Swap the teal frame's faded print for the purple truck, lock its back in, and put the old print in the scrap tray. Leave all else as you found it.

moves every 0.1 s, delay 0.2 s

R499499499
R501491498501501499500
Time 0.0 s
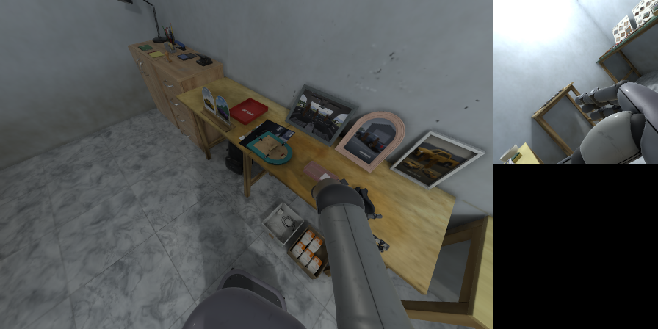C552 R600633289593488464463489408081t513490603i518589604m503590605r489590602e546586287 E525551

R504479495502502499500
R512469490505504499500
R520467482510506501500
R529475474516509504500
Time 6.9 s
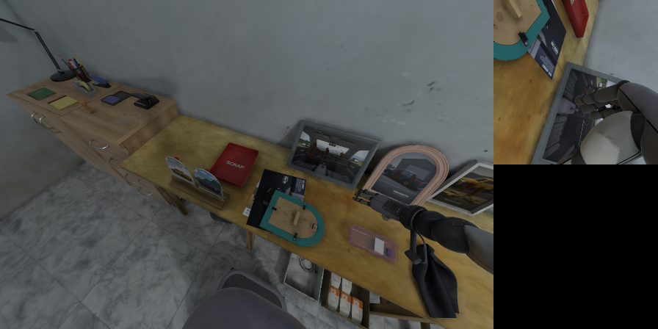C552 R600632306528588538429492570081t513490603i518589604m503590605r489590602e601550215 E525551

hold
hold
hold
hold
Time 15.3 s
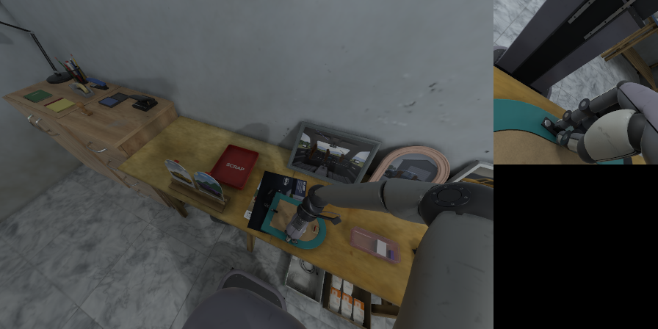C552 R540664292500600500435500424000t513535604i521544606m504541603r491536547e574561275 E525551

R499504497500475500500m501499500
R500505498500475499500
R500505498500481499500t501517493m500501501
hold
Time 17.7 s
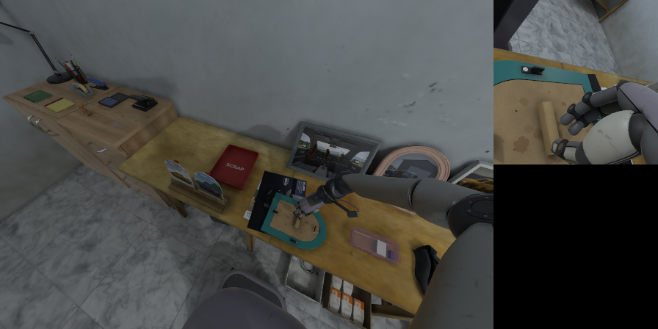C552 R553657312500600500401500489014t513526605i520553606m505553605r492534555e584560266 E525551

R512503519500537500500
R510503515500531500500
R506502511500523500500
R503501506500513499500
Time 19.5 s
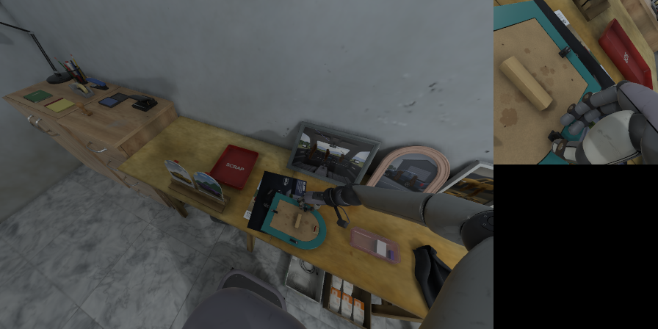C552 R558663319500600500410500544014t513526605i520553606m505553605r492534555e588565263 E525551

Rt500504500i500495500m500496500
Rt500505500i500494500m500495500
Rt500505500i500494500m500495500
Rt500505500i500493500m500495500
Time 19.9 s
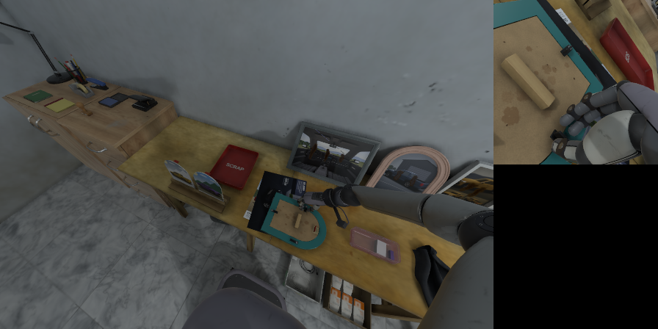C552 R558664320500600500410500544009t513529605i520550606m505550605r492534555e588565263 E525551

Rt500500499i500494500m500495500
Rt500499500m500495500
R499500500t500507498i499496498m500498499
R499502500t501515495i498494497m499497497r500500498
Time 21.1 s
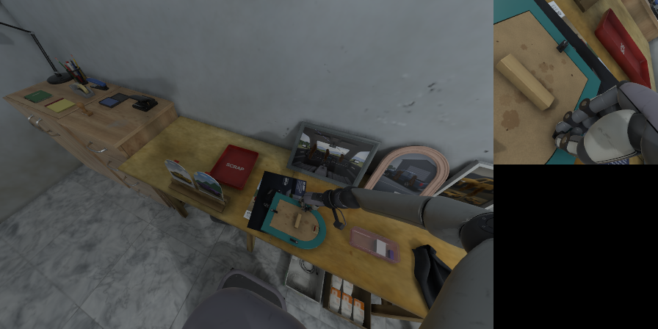C552 R558665320500600501417500556000t512532604i520542605m505543604r492534551e589565263 E525551

R496505503500524500500
R497505503500524500500
R497505503500525500500m500495498r500501498
R497505503500525500500
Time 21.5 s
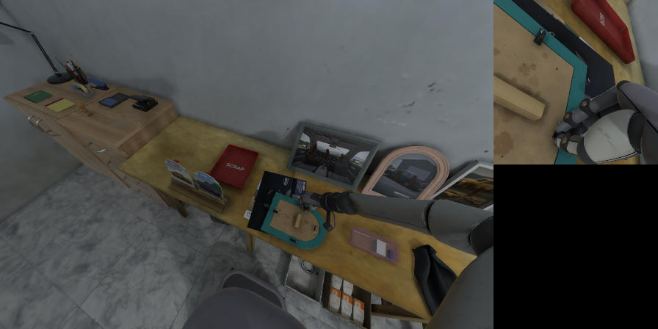C552 R557665321500600501436500577000t512532604i520542605m505543603r492534549e590564261 E525551

R497505503499525500500
R497505503499524501500e504508497
R497505504499524501500r500501499
R498505504500524500500
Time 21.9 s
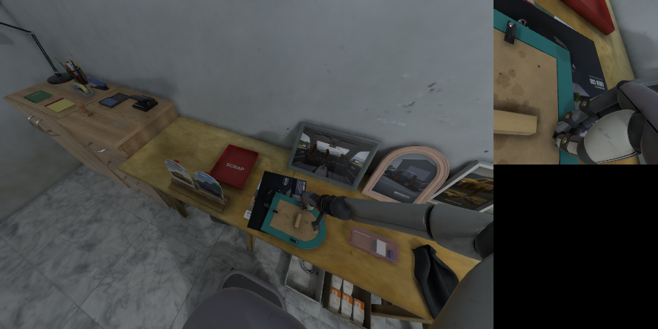C552 R557664322500600501462499592000t512532604i520542605m506543604r492535547e591564261 E525551

R498505504500525500500
R498505504500525500500
R498505504499525500500
R498505504499524500500
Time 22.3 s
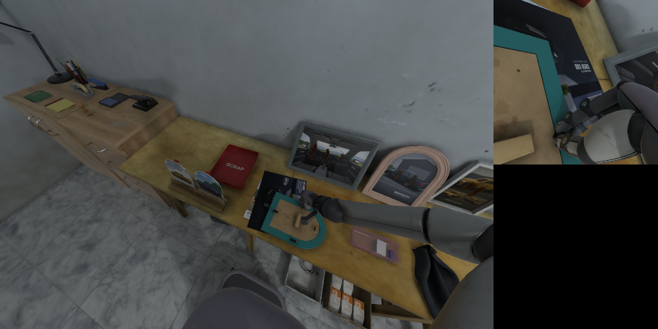C552 R556664324500600501490499599000t512532604i520542605m506543604r492536546e591566260 E525551

R498505504499524500500e497512507
R499505504500524501500
R499505503500525501500
R499505504500525500500t504520492i498493497
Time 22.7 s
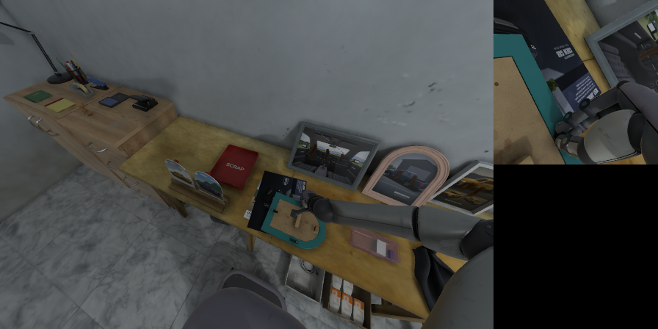C552 R556665325500600501518499598000t511532604i520542605m506544604r492536546e590569262 E525551

R499505504499525500500
R500505504499524500500
R500505503500523501500
R500505502500516501500
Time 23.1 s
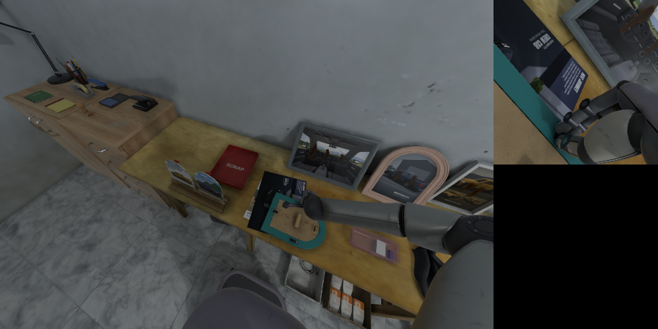C552 R557665326500600500546499589000t511532604i519542605m506544604r492536546e588572266 E525551

Rt505520491
R499505501499503500500
hold
hold
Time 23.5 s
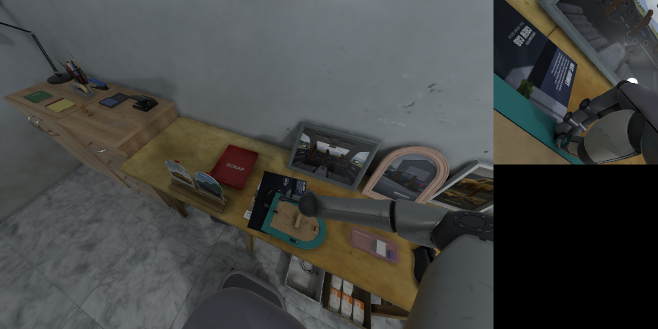C552 R557665326500600501558499582000t511533604i519542605m506544604r492536546e587573267 E525551

R499501501500496500500t504515494i499495498m499495498
R498497501500492500500t501505498i500498499m500498499
R498494501t500499500i500501500m500501500
R496490500t500498500i500502500m500502500
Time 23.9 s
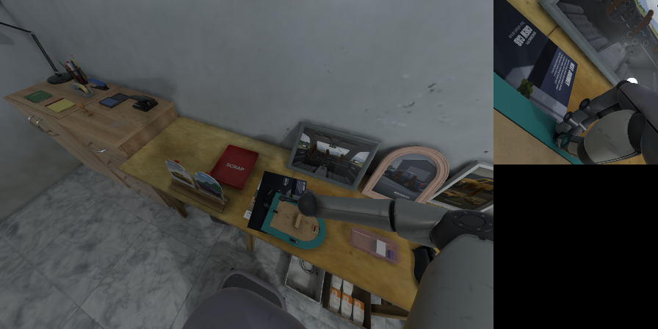C552 R557665326500600500555499584000t511532604i520543605m506545604r492536546e587572267 E525551

R487485497500498500500t500497500i499503500m500503500
R475483494500498500500t500496500i500504500m500504500e496493503
R460484492500496500500t501496500i500507500m500505500r500499504
R449487491500495500500i500506500m500504501r500499505
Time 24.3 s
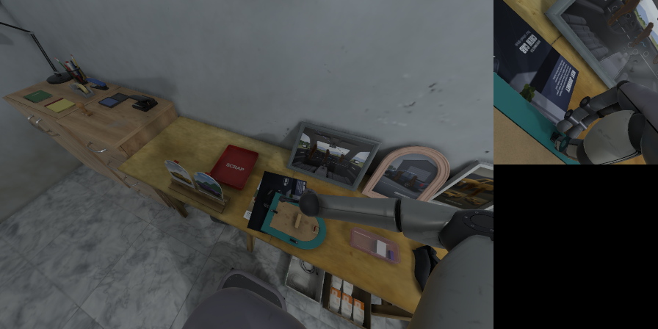C552 R553660325500600500551500586006t511529604i519546605m506548604r492536546e586569266 E525551

R444493489500495500500i500505500r500500505
R446498487500495500500r500499505
R456502486500495500500m499501500r500499504
R468504487
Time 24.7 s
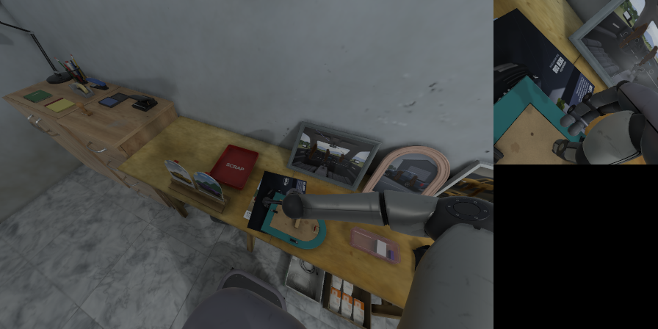C552 R536657321500600501546499589013t512526604i520552605m506552605r492535552e579568273 E525551

R481503491
R491502496r500500501
hold
hold
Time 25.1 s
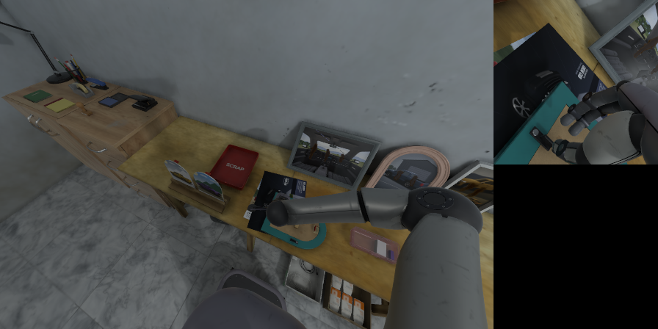C552 R527658318500600500544499590014t512526604i520553605m505552605r492534555e575570276 E525551

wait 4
R500499499
hold
hold
hold
R500504500500499500500
R501509500e501508500
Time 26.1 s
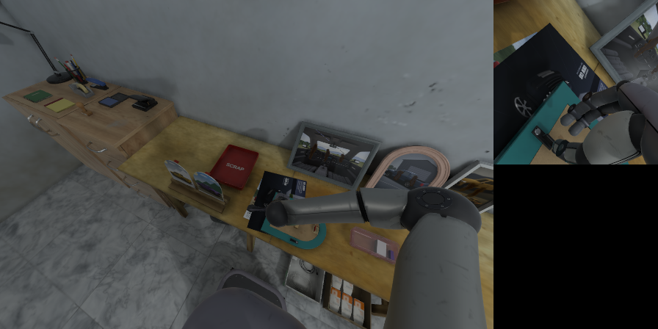C552 R527658318500600500544500590014t512526604i520553605m505552605r492534556e575570276 E525551

R501511500499499500500e502509500
R501511500
R500509500
R500509500
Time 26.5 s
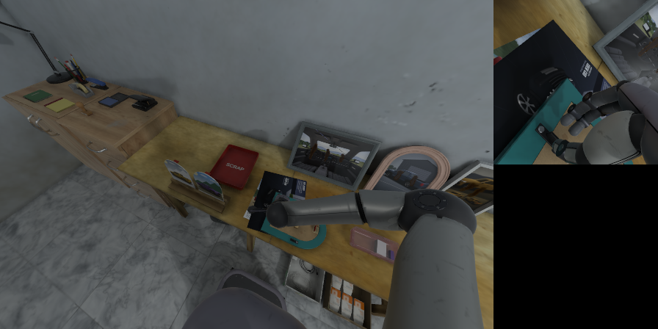C552 R528662318500600500543500590014t512526604i520553605m505552605r492534556e575573276 E525551

hold
hold
hold
Rt500503500i500497500m500496500
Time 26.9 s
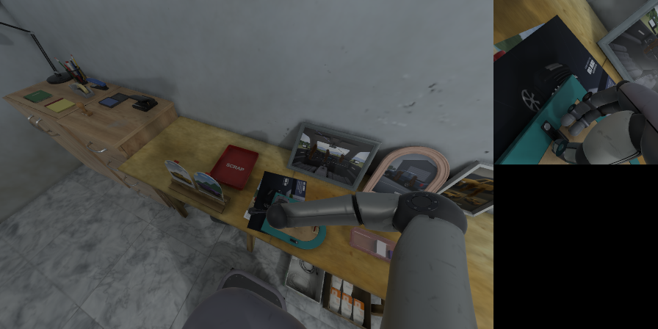C552 R528664318500600500543500590014t512526604i520553605m505552605r492534556e575574277 E525551

Ri500496500
Rt500503500i500496500m500496500
Rt500503500i500495500m500495500
Rt500503500i500495500
Rt500502500i500495500m500495500
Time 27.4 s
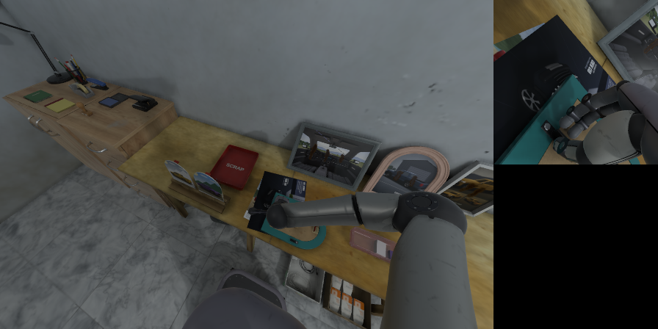C552 R528664318500600500543500590007t512529604i520549605m505548605r492534556e575574277 E525551

Rt501500500m500499500
Rt501505499i499499499m500499499r500500499
Rt502512496i499496498m500496497r500500497
Rt502519492i498493496m500493495
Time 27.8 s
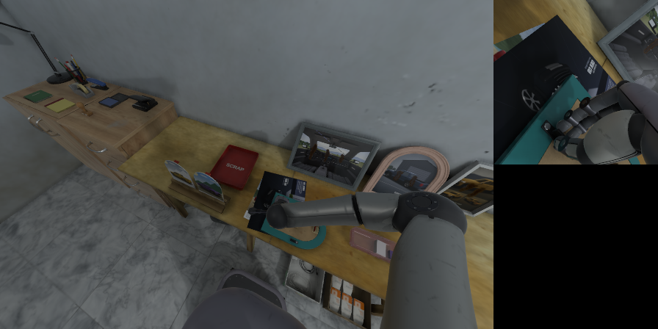C552 R528664318500600500543500590002t513530604i520544605m505544605r492534555e575574277 E525551

R499500500
R499501500i498492497m499492496r500500498
R499503500r500500498
R499505500r500500498
R499506500500498500500r500500498
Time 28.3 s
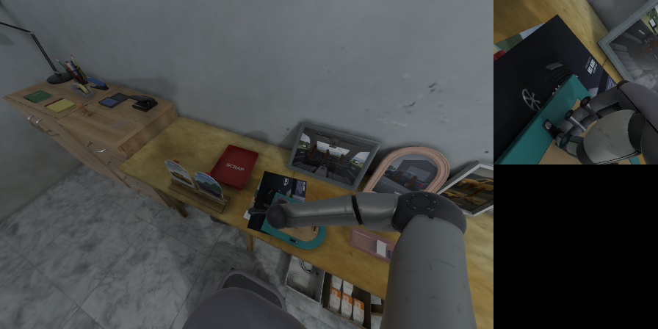C552 R528664318500600500543500590000t513533603i519544605m506543604r492534552e575575277 E525551

R500506501500492500500
R500506501500484500500r500501498
R501506502499478500500
R501505503499476500500t502518493i499493497m500495498r500501498
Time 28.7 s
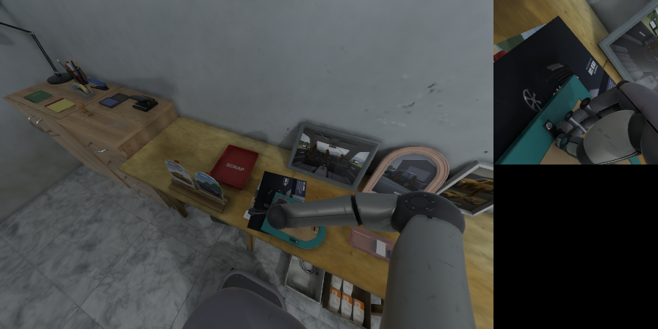C552 R528665319500600500538500592000t512532603i519543605m505542603r492534550e576574277 E525551

R500505503499476500500e510497492
R500505503499476500500e510497492
R500505503499475500500e508496493
R499505503499475500500e504494496
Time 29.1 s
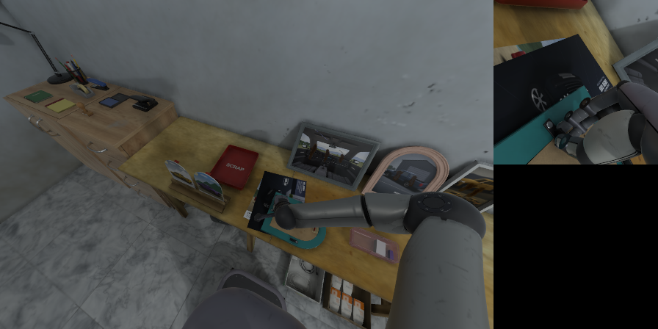C552 R528665320500600500512500599000t513532604i519543605m506542603r492535548e579571274 E525551

R499505503500475500500
R499505503500475500500
R499505503500475500500
R498505503499475500500
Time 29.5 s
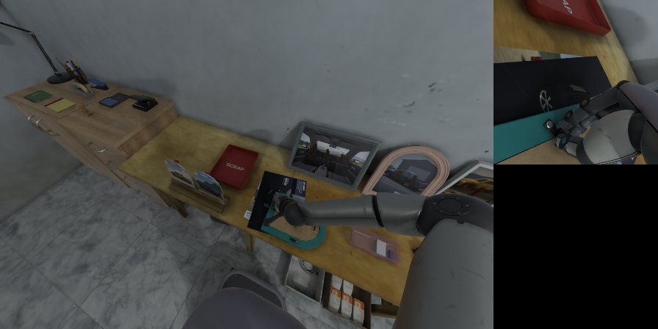C552 R528665321500600500483500598000t513532604i519543605m506542604r492535547e580568272 E525551

R498505503499475500500
R498505503499475500500
R498505502499476500500
R498505502500476500500
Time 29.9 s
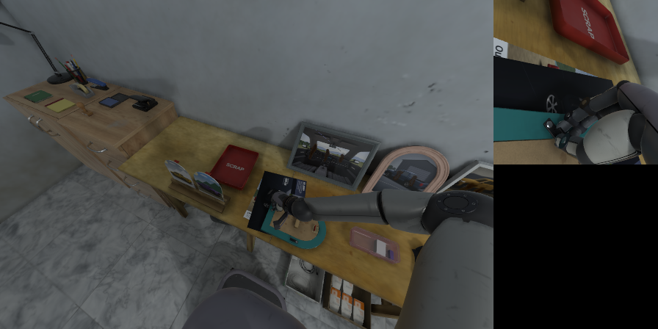C552 R528665322500600500455500589000t513532604i520543605m506542604r492535547e579565273 E525551

R497505502500475500500
R497505502500475500500t500518493r500501499
R497505502499475500500
R497506502499475499500
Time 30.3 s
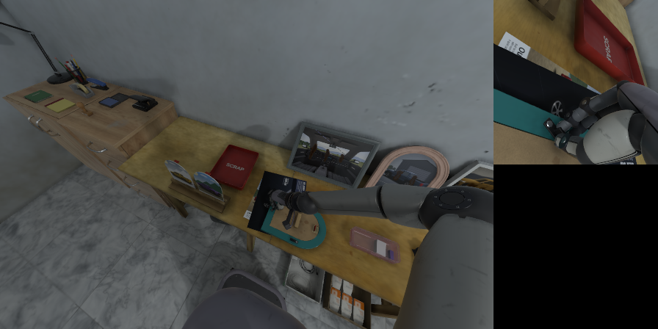C552 R527665323499600501431499573000t513532604i520544605m506542604r492535547e577564274 E525551

R497506502499475499500
R497505501500475500500
R497505501500475500500
R497506501500477500500
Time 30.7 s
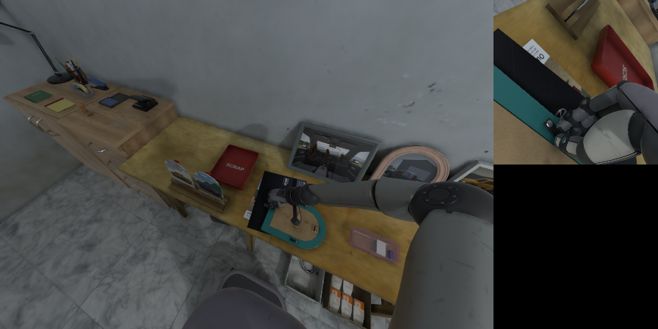C552 R526665324500600500413500550000t513532604i520544605m506542604r492536547e574564276 E525551

R498506500500484500500
R498506500499491500500
hold
hold
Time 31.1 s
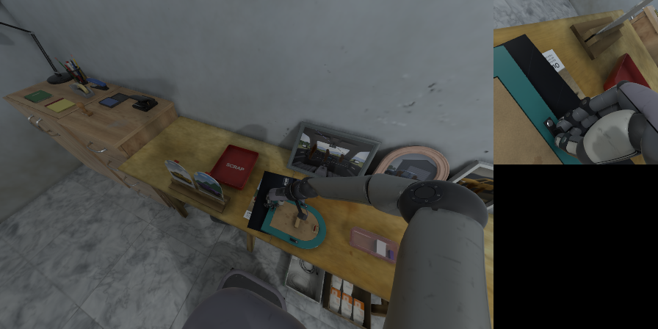C552 R526665324499600500404499528000t513532604i520544605m506542604r492536547e573566277 E525551

hold
R500502499500504499500t499513495i499494498m499497499
R500498499500507499500t500505498i500498499m500499499
R500495499500507500500t500499500i500501500m500501500
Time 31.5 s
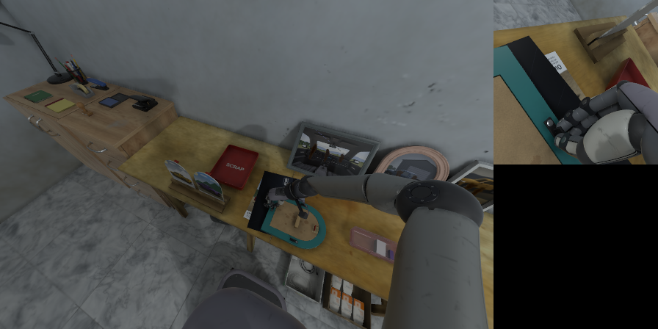C552 R525665324499600500404500527000t513532604i520544605m506542604r492536547e573566278 E525551

R501491498
R508486494500502500500t500498500i499502500m500501500
R517483487500502500500t500497500i500502500m500502499
R529485479500503500500t500492500i500509500m500509500r500499502e520481479
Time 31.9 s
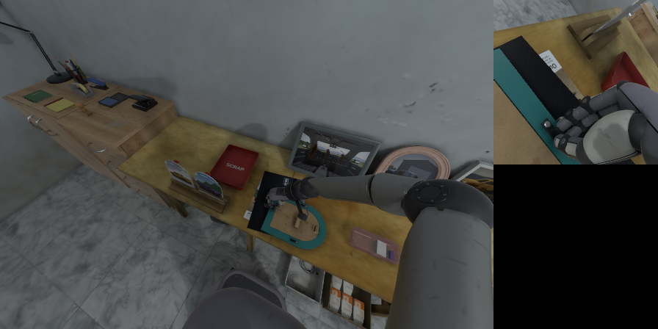C552 R526662323500600500406500533002t513531604i520546605m506544604r492536547e574563275 E525551

R537488474500505500500t500490501i500512500m500513501r500498505
R541494472500505500500m500511501r500498506
R540499472500506500500t499496500r500499505
R533503476m499503501r500500504
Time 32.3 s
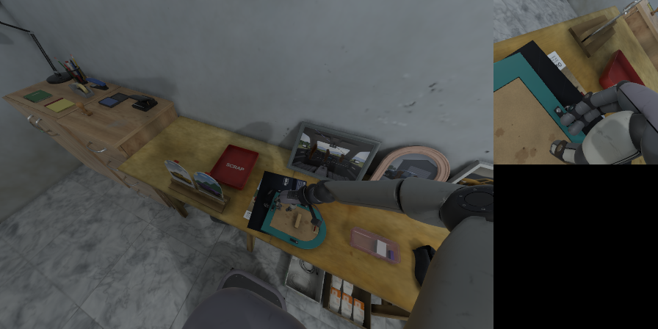C552 R538658315500600500408500538022t513522605i520557605m506556605r492534551e582557267 E525551

R524504482499504500500
R513503490t500499500r500500502
hold
R501500499500500499500
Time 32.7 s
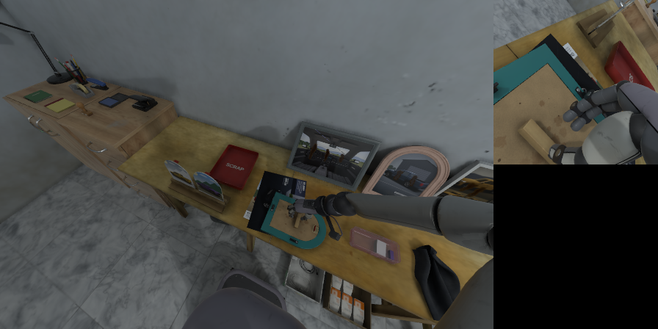C552 R548659308499600500410499543026t513520604i520559605m505559606r492534555e589557260 E525551

hold
hold
R498504500
R498508500
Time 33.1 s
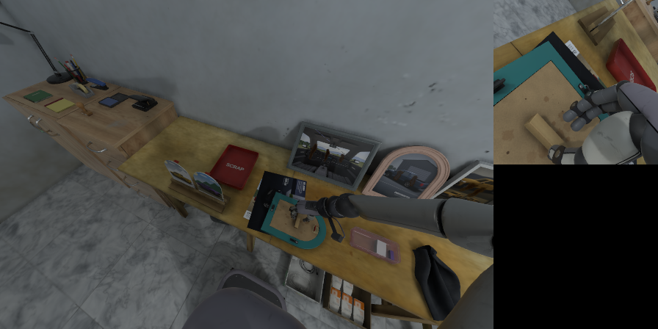C552 R548659308500600500410500543027t513520604i520559605m505559606r492534555e589557259 E525551

R497511500
R498510500
R498509500
R499508500
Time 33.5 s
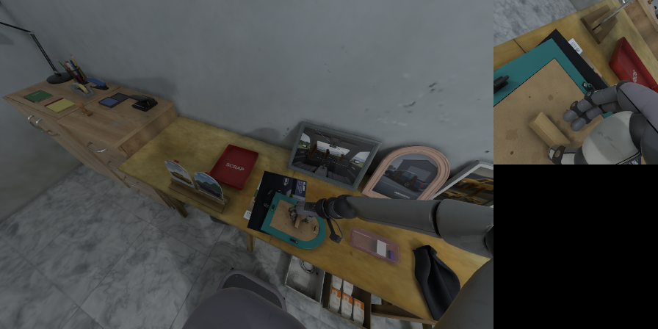C552 R548662308500600500410500543027t513520604i520559605m505559606r492534555e589560260 E525551

hold
hold
hold
Rt500504500i500496500m500495500
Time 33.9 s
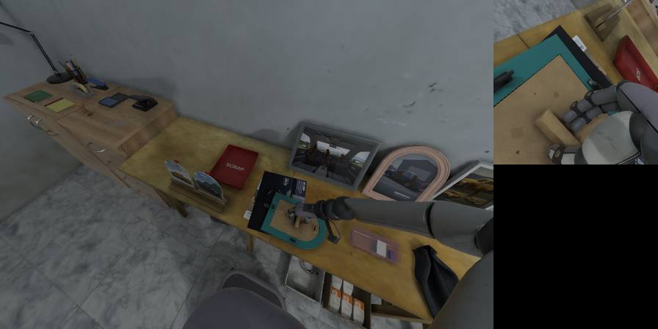C552 R548664308500600500410500543027t513520604i520559605m505559606r492534555e589561261 E525551

Rt500505500i500495500m500494500
Ri500495500m500494499
Rt500504500i500495500m500494499
Rt500503500i500495500m500495500
Rt500504500i500495500m500496500
